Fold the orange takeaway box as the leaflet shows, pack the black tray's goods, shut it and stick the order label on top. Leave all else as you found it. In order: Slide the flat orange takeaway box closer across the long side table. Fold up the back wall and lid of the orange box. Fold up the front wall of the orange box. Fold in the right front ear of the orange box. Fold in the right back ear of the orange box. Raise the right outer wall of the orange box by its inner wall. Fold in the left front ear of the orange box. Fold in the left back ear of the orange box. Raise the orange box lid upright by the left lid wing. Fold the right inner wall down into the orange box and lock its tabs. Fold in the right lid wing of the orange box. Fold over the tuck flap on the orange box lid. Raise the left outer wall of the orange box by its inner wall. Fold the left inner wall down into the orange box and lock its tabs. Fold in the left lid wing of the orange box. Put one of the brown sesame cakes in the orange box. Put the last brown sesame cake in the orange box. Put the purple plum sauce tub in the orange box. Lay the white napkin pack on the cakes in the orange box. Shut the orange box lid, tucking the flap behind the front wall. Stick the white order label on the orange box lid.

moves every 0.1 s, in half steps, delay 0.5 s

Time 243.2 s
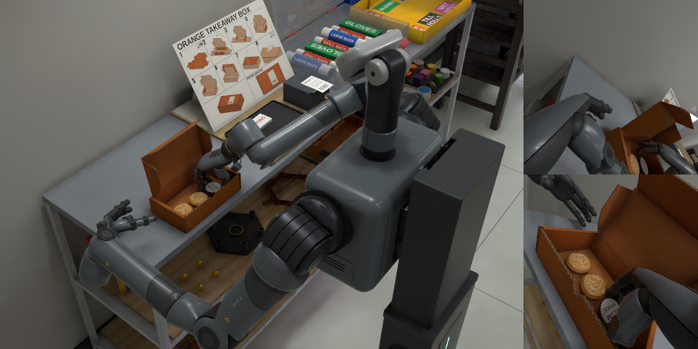C540 R462792588500600500404500527040t517517623i526573624m506574625r486568621e571723606 L417777547571510570570474433096t517512622i529395624m506394625r482394621e476765447

Rt501505500i500497500m500498500
R500498500t500502500i500499500m500499500 L502500501
R500494500t500499500i500501500m500501500r500501500
R500480500t500499500i500501500m500501500r500502500
R500464500t500498500i500502500m500502500r500503500
R501442498t500498500i500502500m500503500r500503500
R510426497t500494500i501506500m500506500r499507500
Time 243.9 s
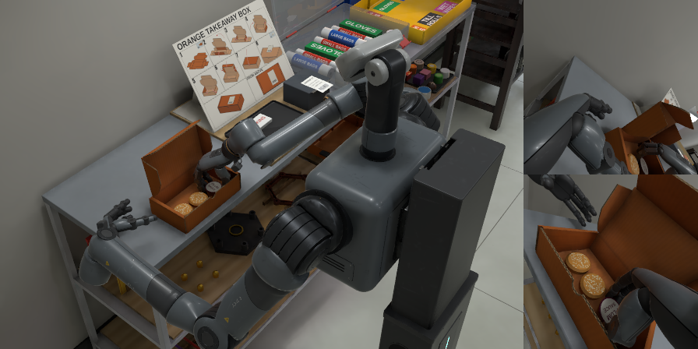C540 R462792588500600500404500527041t517517623i526574625m506574625r486568621e571723606 L417777547571510570570474433096t517512622i529395624m506394625r482394621e476765448

R538430496t500491500i501511500m500510500r499516500
R570446498t500493500r499514500e562454512
R591468519r499510500e585450507
R598486547e601448499
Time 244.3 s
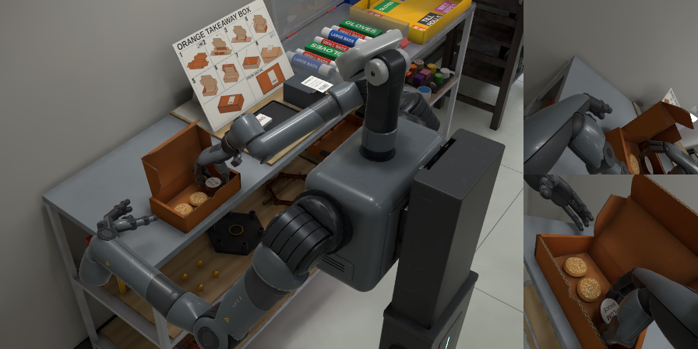C540 R462787588500600500404500528045t517515624i526575625m506576625r485570621e571721606 L417777547571510570570474433096t517512622i529395624m506394625r482394621e476765448

R587498577498504499500e589450492
R569502601500508497500
R542502617501512498500
R517504623500518500500 L498502499
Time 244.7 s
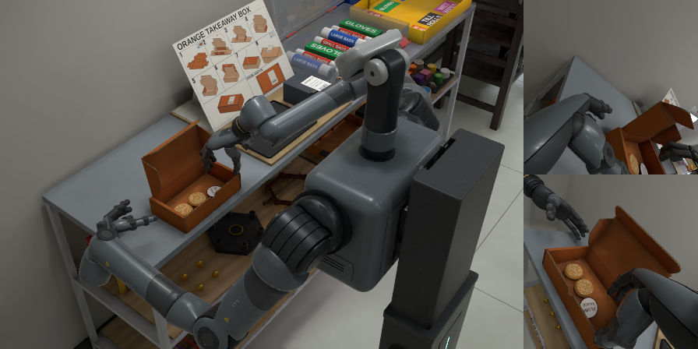C540 R472773588500600500404500527062t517507624i527586625m506586625r484585621e579712609 L417777547571510570570474433096t517512622i529395624m506394625r482394621e476765448

R506504628500522500500
R503504631500522500500 L498500499
R503504631500522500500
R505504629501522498500
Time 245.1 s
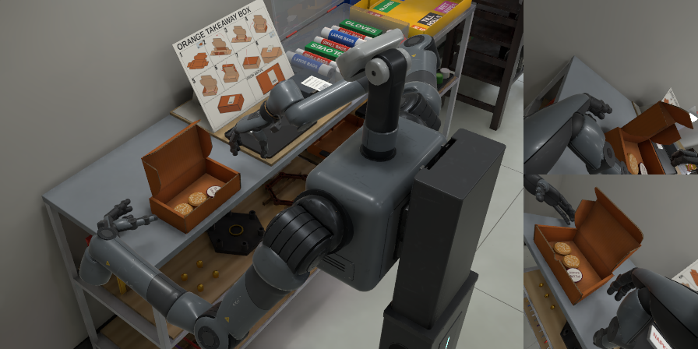C540 R489772606500600500405500531064t517506624i527587625m506587625r484587621e599701608 L418777547571510570570474433096t517512622i529395624m506394625r482394621e476765448

R505504629501524498500e461508508
R505502622502522501500 L502500501
R505500576502514501500
hold
